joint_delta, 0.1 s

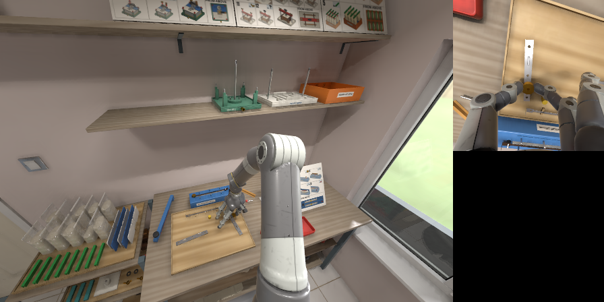R joints 25 37 18 112 -26 40 -107, 553 -76 86, 0 3 -100, -18 98 3, 17, tips 0 -22 175, 30 108 171, 0 19 177, -30 95 176. Torso joints 794. Base. Camera 25 130 885, 81 -25 -53, -29 -96 0

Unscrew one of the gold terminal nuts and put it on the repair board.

R494525491504495467515485t500513495i500501499m500480492r500500500 B500500500
